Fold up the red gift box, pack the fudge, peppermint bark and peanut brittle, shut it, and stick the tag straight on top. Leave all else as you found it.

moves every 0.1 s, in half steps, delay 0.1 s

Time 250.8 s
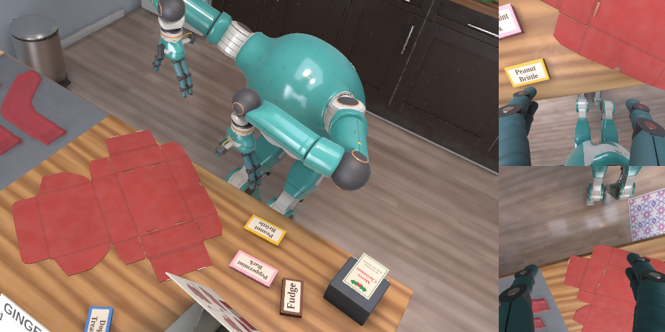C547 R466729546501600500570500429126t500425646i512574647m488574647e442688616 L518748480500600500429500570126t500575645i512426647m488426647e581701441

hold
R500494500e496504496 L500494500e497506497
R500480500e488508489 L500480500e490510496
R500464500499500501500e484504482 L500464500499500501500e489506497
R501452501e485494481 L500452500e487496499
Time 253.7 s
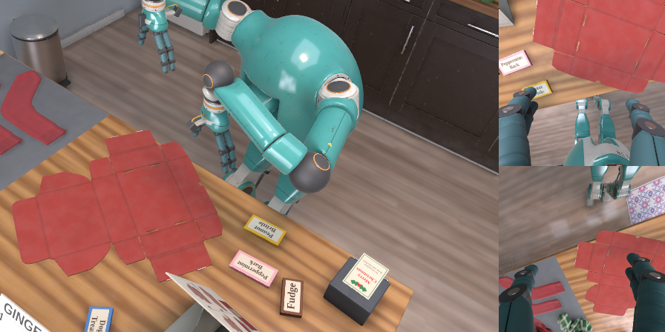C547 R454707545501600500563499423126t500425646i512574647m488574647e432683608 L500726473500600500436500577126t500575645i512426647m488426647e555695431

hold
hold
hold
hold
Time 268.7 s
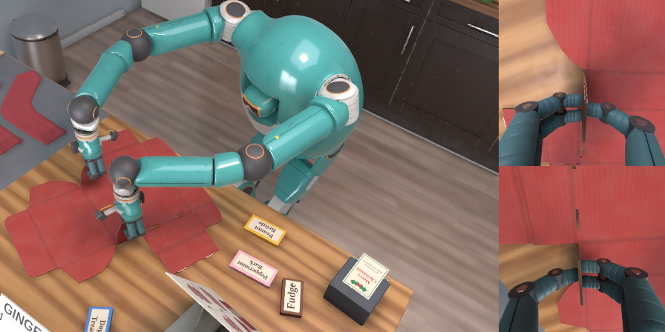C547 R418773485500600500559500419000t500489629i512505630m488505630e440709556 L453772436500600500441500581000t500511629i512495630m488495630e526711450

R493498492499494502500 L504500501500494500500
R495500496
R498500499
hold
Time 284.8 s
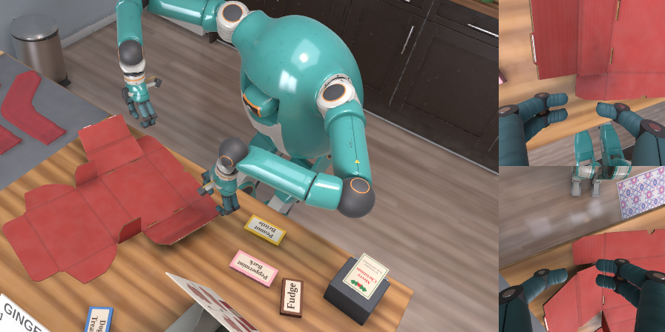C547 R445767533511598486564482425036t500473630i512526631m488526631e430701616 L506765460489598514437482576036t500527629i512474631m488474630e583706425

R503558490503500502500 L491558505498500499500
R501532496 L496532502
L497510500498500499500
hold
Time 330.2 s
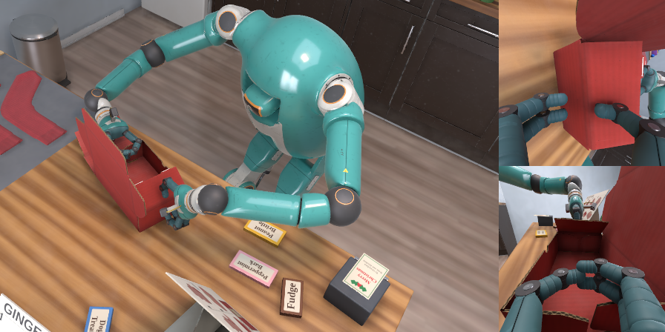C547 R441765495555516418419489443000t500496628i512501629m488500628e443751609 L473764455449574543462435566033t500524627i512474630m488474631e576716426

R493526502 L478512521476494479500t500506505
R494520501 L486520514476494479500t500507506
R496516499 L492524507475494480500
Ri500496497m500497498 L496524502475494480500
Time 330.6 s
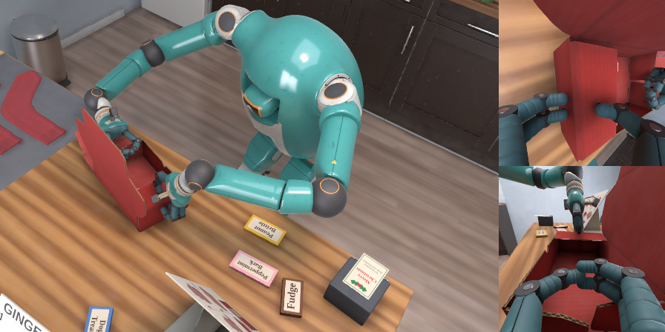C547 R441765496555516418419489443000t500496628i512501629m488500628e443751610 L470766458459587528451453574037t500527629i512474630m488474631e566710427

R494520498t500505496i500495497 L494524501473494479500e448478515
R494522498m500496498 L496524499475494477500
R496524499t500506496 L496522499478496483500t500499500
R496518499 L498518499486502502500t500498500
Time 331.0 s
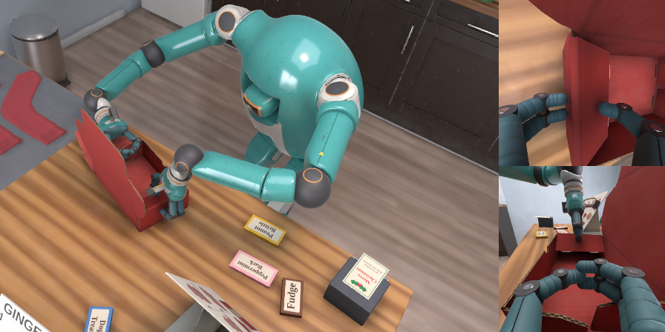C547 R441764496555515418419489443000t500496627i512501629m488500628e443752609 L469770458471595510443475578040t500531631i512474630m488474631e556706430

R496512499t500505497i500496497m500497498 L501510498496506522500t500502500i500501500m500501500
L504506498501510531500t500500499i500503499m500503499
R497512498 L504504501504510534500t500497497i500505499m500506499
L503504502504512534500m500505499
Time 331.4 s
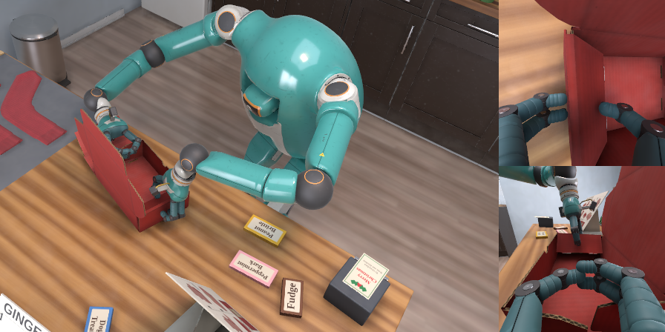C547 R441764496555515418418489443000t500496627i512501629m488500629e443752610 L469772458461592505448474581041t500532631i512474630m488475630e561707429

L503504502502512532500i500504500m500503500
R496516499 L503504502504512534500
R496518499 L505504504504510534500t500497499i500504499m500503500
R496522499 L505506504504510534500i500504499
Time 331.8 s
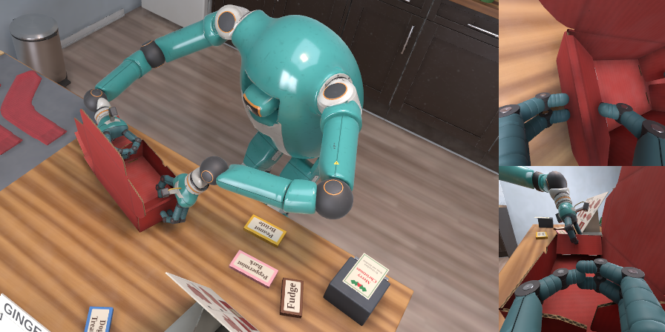C547 R441764496555515418418489443000t500496627i512501629m488500629e443752609 L470772458441580511463462585036t500530629i512476630m488477630e573711426

R496524499 L503506502504512534500
R496526499 L503508502504512534500i500504499
L502508504504510531500
L502518504502506520500t500498500m500501501
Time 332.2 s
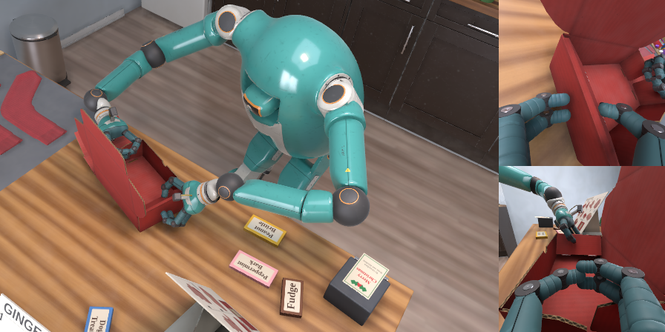C547 R441764496555515418418489443000t500496627i512501629m488500629e443752609 L471772458424563517480453586035t500530630i512477630m488478629e583716426

R496524499 L499528504i500502500
L495532506496498499500t500499500
L493528505490492497500i500500501
L493526505487490497500
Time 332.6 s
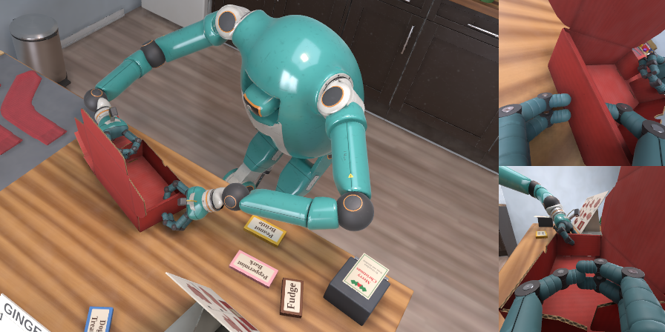C547 R441765496555515418418489443000t500496627i512501629m488500629e443752609 L471776458420557518486453587035t500530630i512478629m488478630e586722427

L492528504488490499500t500499499m500500501
L492534504488490499500t500496498i500502500m500501501
L492536504491490498500m500501501
L493536502493492499500
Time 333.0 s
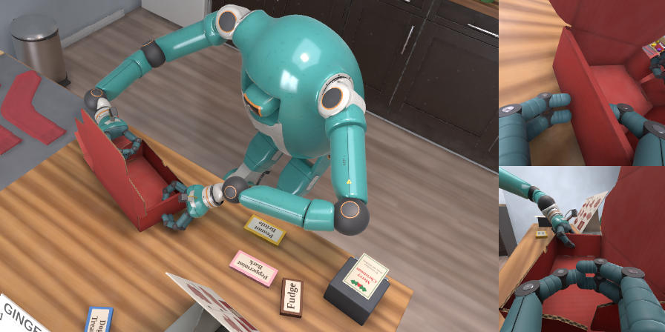C547 R441765496555515418418489443000t500496627i512501629m488500629e443752609 L471777458419559506479462590035t500531629i512478630m488479628e586729429

hold
hold
R496520499t500506496i500495497m500496498 L500516500510508500500e504482495
R496516499 L502496497520516500500e507446485
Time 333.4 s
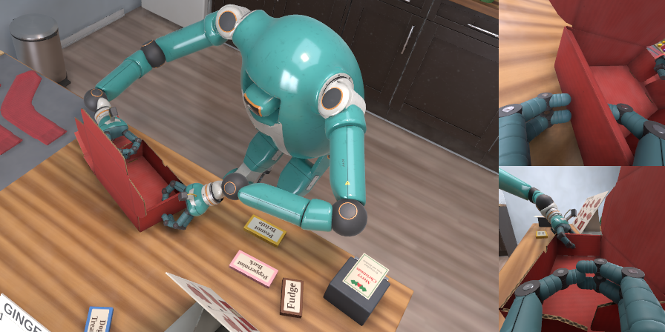C547 R441765496555515418419489443000t500496627i512501629m488500629e443752609 L471777458420560503476463590035t500530629i512478630m488479628e585730429

R496514499 L502492494516512502500t500496499i500503499
R497510498 Lt500494498i500505499m500504500
Lt500493498
Lt500493498i500505499m500505500
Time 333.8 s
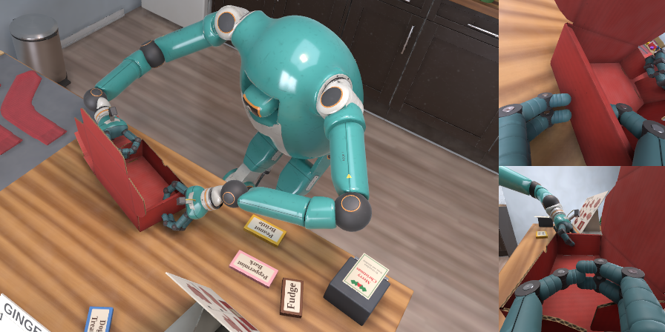C547 R441764496555515418418489443000t500496627i512501629m488500629e443752610 L471776458421560516483454587033t500529629i512478630m488479629e586721427

Lt500493498i500505499m500506499
Lt500493497i500506498
Lt500492497m500507498
Lt500491496i500506499m500507498
hold
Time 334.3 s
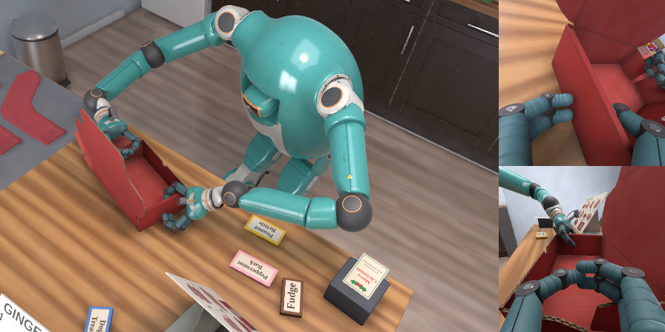C547 R441764496555514418418490443000t500496627i512501629m488500629e443752609 L472776458421559515483455587029t500527630i512481630m488481630e586721427

L499502502t500490495i500507498m500508497
L499506502498500506500
L499510502494500511500m500509496
L499512502493502512500t500489494i500508497
L499514502493502509500
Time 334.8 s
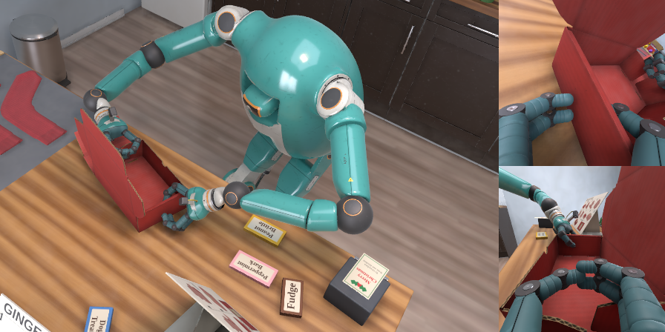C547 R441764496555514418418490443000t500496627i512501629m488500629e443752609 L471776458418556513484456589028t500526630i512481630m488482629e588725427

L500516503495502506500t500488494m500508498
Lt500488493i500508498
hold
Lt500487492m500509498
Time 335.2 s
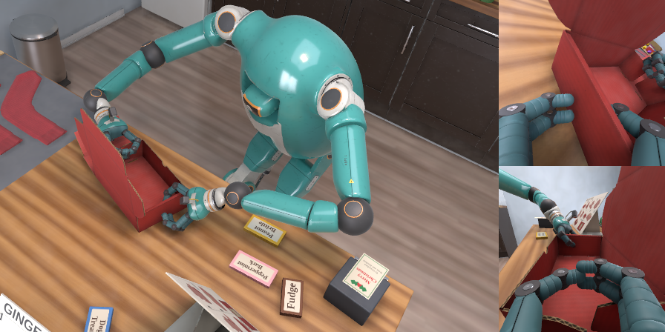C547 R441764496555514418418490443000t500496627i512501629m488500629e443752609 L471776457417554512485458589027t500526630i512482629m488483628e588727428

Rm500496497 Lt500486492i500509498
R498514499t500507495i500494496 L500516500502502497500
L500512500507502491500t500485492m500510498
R496518499m500495497 L497510500511502489500t500484491i500509498
Rt500507495 L496506499513502487500
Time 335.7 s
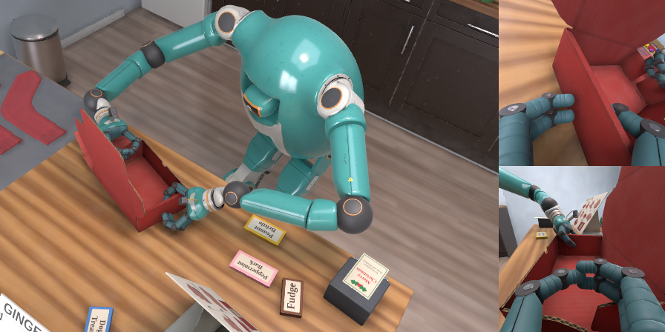C547 R441764496555514418418490443000t500496627i512501629m488500628e443752609 L471776457419558513483456588026t500526630i512483629m488484628e587724427

R498520499 L496504499514502486500
L496502499514502486500t500483489m500510496
L497500500
R497518500
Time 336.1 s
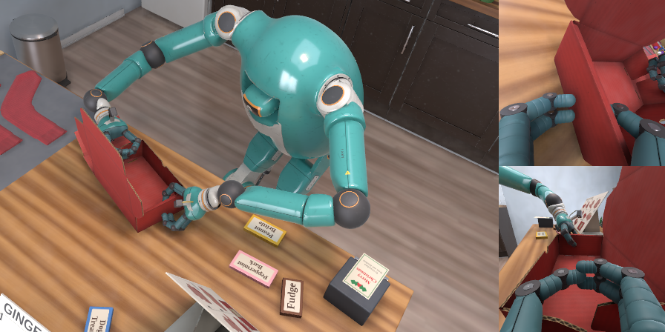C547 R441765496555515418418489443000t500497627i512501629m488500628e443752609 L471776457425564518478451584024t500525630i512484628m488484629e583717426

Lt500482488i500509498m500512495
hold
hold
L499502502t500481487i500510498m500513494
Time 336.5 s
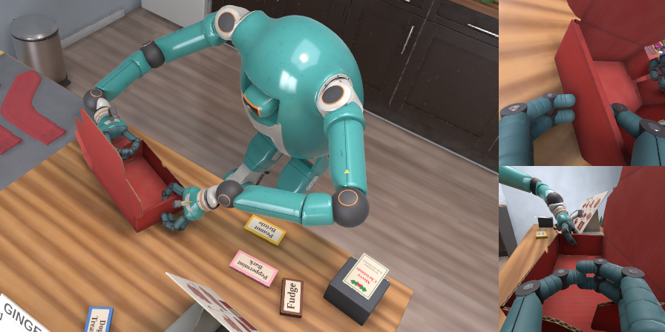C547 R441765496555515418418490443000t500497627i512501629m488500628e443752609 L471776457426565518478451584024t500525630i512484629m488484629e582716426

hold
L501502506t500480486m500514493
hold
L501502506t500480485i500511497
hold
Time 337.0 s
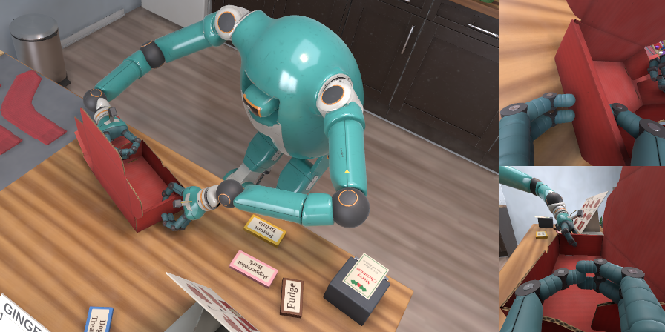C547 R441765496555515418418490443000t500497627i512501629m488500628e443752609 L471776457426565518477451584024t500524630i512484629m488484629e583717426

hold
L502502504512506497500
L500500503519508495500
L499500502521508496500e491474498
R498518499 L499498502522508497500t500479483i500510499m500514494
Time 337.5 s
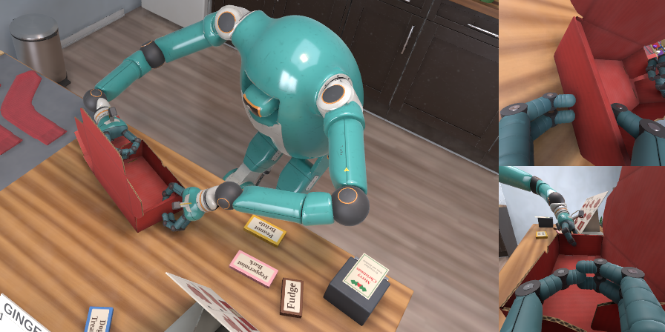C547 R441765496555515418418490443000t500497627i512501629m488500628e443752609 L471776457428565523478447582023t500525631i512484628m488484628e582714426

L500496500522508497500
L499496502522508497500i500508500
L499496502524508496500
L499494502524508496500
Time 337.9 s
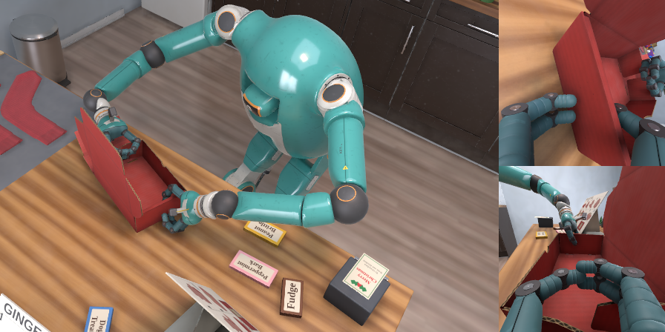C547 R441765496555515418418490443000t500497627i512501629m488500628e443752609 L472776457431564534479437575022t500524631i512485627m488485627e581714426

hold
Li500507501m500509498
hold
hold
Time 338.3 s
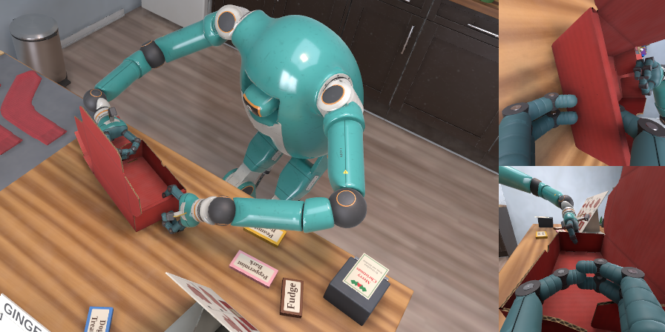C547 R441765496555515418418490443000t500497627i512501629m488500628e443752609 L472775457434562542480432570017t500521629i512486627m488487626e581717426

Rt500506496 L498504503495498506500
R500516500i500495497 L499508504487496513500t500484485i500506501m500508499
R500514500m500496497 L499506504483496515500
L499506504482496514500t500485486m500506501
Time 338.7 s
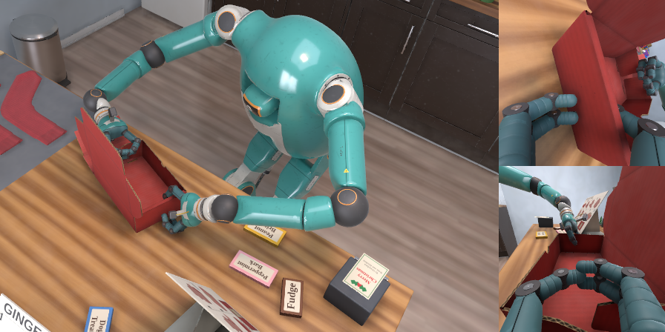C547 R441765496555515418418490443000t500497627i512501629m488500628e443752609 L472776457430562535482436575016t500520629i512486628m488489625e582716426

R497512500 L501508506482496514500
L499510507483496515500t500486487m500503503e512516501
R498512499m500495497 L501514508483498515500
L501516508483496515500
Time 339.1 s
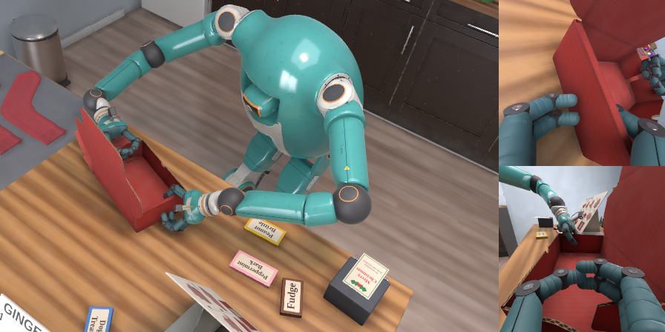C547 R441764496555515418419490443000t500497627i512501629m488501628e443752609 L471776457423559523484446583014t500520628i512486629m488490624e583713426

L501518508480496515500
L502520507479496517500t500489493i500510494m500504501
L501522506484496513500
hold
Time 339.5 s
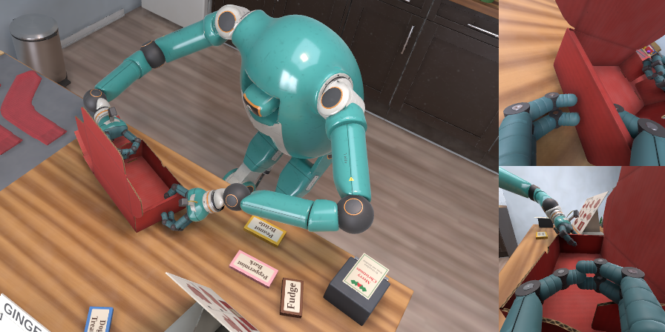C547 R441764496555515418418490443000t500497627i512501629m488500628e443752609 L471776457417555513485456589014t500519628i512487629m488491623e588724428

hold
L501524506492502507500t500489494i500507497
L501526506t500495498i500503499m500502501
L499530504493502509500t500501500i500500501m500501500
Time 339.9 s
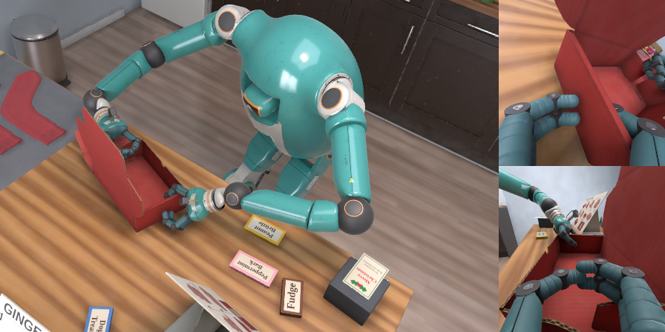C547 R441765496556515418419490443000t500497627i512501629m488500628e443752609 L471776457417555512484457589013t500519628i512488627m488490624e588726428

L499534504491502511500t500502499i500498500m500499500
L499538504490502510500t500502499i500497500m500497500
L500542503490500510500t500502499i500495500m500496501e515562520
L500544503488500509500t500505501i500491502m500490504e518570522
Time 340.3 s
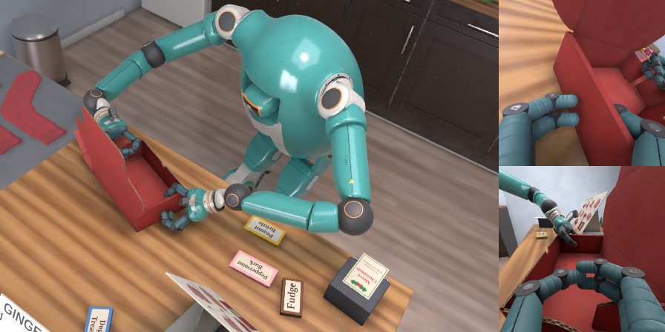C547 R441765496556515418419490443000t500497627i512501629m488500628e443752609 L471776457416552512486457589019t500524628i512486627m488489623e589727428

L503548502487500507500t500503501m500487506e519572525
L503550502t500500502i500494503m500491506e520572526
L503550502488498506500i500496502m500495504e519566525
Lt500495501m500498502e515560522
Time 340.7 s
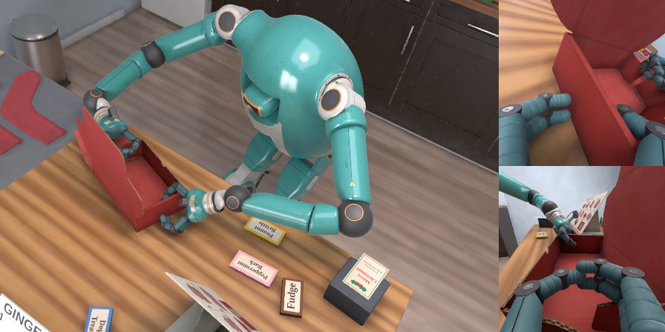C547 R441765496556515418419490443000t500497627i512501629m488500628e443752609 L470776457415551513488457590036t500531629i512478630m488478629e590731429

L505552504489498507500t500493500
Lt500491500
Lt500491500
L504552501489498504500t500491500
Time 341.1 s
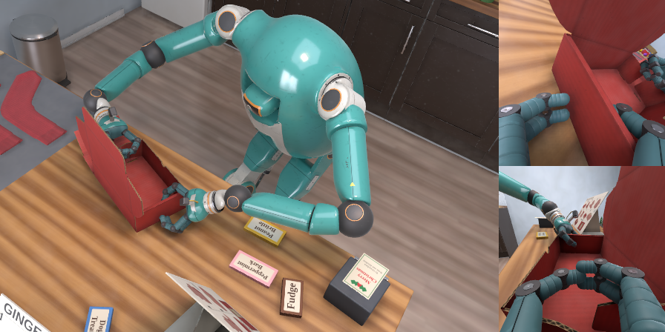C547 R441765496556515418419490443000t500497627i512501629m488500628e443752609 L470775457415551512488457590036t500529630i512476630m488477630e590731430

L505540504494498498500t500491499
L506528505499498492500t500491499
L505514507503500490500
R498510499 L505502507505500491500
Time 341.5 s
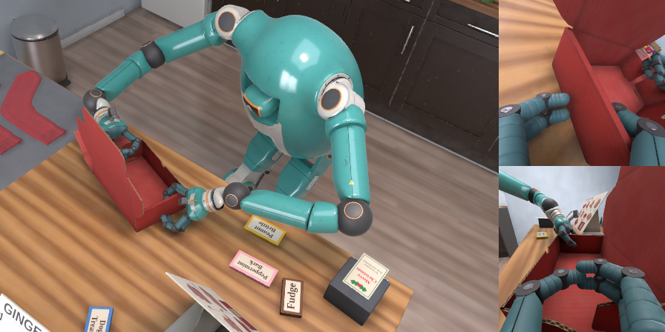C547 R441765496556515418419490443000t500497627i512501629m488500628e443752609 L471776458419556514484455588029t500522630i512476630m488477630e589728429

Rm500496498 L502498504
Lt500501500
L498502499499500502500t500504500
Rt500505496 Lt500505500
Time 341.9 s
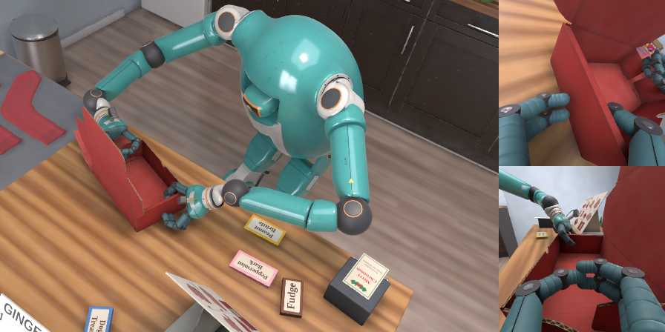C547 R441764496556515418418490443000t500497627i512501629m488501629e443752609 L472775459420559515483454587026t500520629i512476630m488477630e588726428

Lt500504500
Lt500503500
Rt500506496
L500502497
hold
L500502497
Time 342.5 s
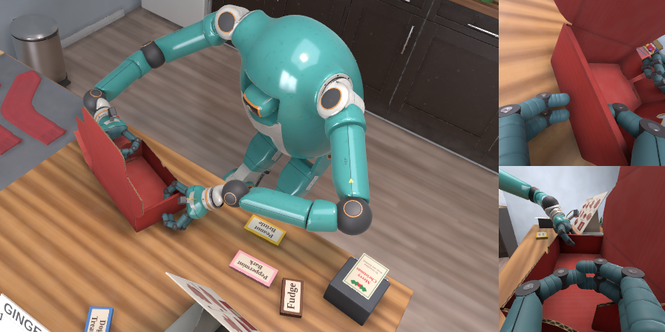C547 R441764496556514418418490443000t500497627i512501629m488500629e443752609 L472775458420559515483454587032t500525629i512476630m488477630e588726428

hold
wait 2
R500494500 L500504500493492489500t500494500i500505500m500504500
R502474504t500505497 L498504499486482482500
R497448520502502497500i500496497e487472530 L498500499485478480500i500505500m500504500
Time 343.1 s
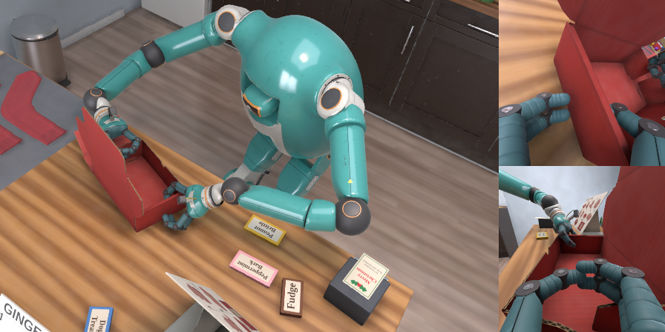C547 R441763496556515418418490443000t500496627i512501629m488501629e443752610 L472776458423563510477458588028t500523629i512478631m488478630e587727428

R490436538505506497500m500496498e483456548 L500500500486478479500t500497500i500505500m500504500
R484448546513512493500m500497498 L500500500485480473500i500505500m500504500
R480472545523518487500 L500500500488482467500t500498500i500505500m500504500
R477488543527522485500 L500502500489482466500t500497500i500505500m500504500
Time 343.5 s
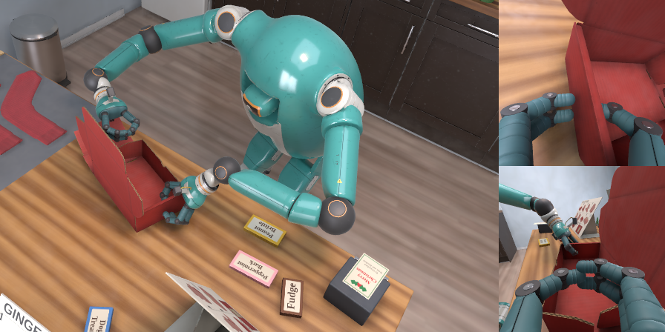C547 R438752504551519416415498448000t500496627i512501629m488501629e440743619 L472776457435575491457473586018t500519629i512484631m488483630e578728429

R474488543528524487500m500496497 L500502500489482466500t500497500i500505500m500504500
R475490544528524487500t500504497i500496498m500496498 L502502501490482464500t500496500i500505500m500504500
R474490543528522487500t500502498i500498499m500499499 L500502500490482467500t500496500i500501500m500504501
R471494543528522487500t500499500i500501500m500501501 L500510500493490479500t500496500i500499500m500504501
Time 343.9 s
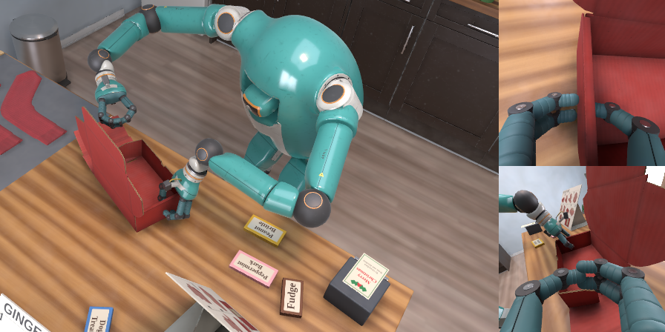C547 R432749513538532413408516465000t500496627i512501629m488501629e439731631 L472776457458588478441492580010t500515630i512489631m488487630e563726431

R472494539526522490500t500497501i500502501m500503501 L500518500t500501500m500505500
R483496522516514492500t500497501i500502501m500503501 L501516498t500499499i500503499m500502499
Ri500501500 Lt500493495i500507496m500505496
R497502500t500499500 Lt500486491i500511494m500509494
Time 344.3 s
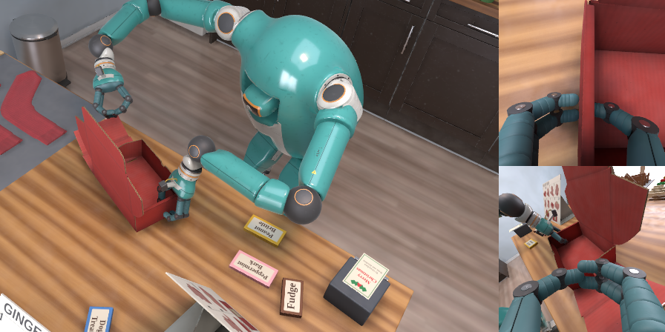C547 R427748520530543415406527480000t500494628i512503630m488503629e440718638 L473778457464590475439497579008t500514630i512489630m488490631e557726433

Lt500486491i500511494m500510494
Rm500499500
Rm500499500 Lt500487492i500511494
R503500500t500501500
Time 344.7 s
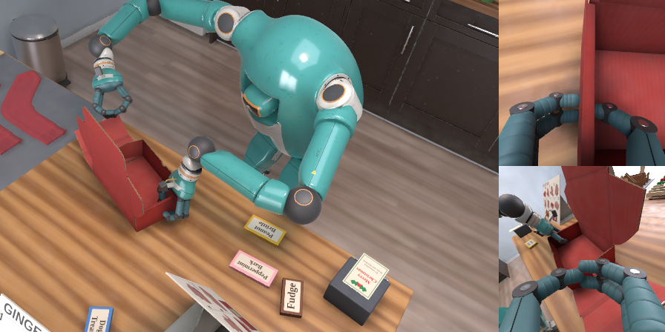C547 R427748520531543415406527480000t500493628i512503630m488504630e440718638 L473779457464590475439497579004t500512628i512491629m488491629e557726433

R504500501i500499500e500492503 L500498503
Re500492503
Rm500499500
hold
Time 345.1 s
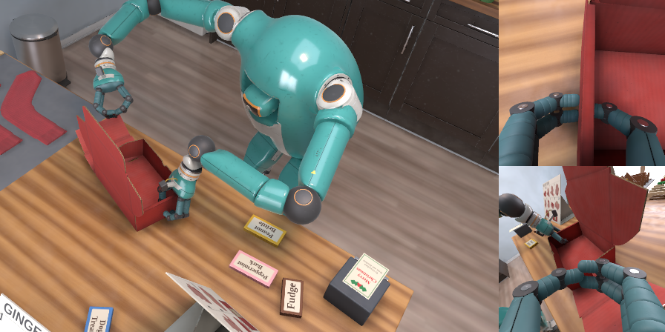C547 R428748520531543415406527480000t500494628i512503630m488503630e440717638 L473778457464590475439497579004t500512628i512491630m488490630e557726433

hold
R485500516512510494500t500499500i500501500m500501500
R470498532523520490500t500491502i500510501m500510501
R463496537527522488500t500482502i500518501m500518501
R462498536528522487500t500481502i500520500m500520500
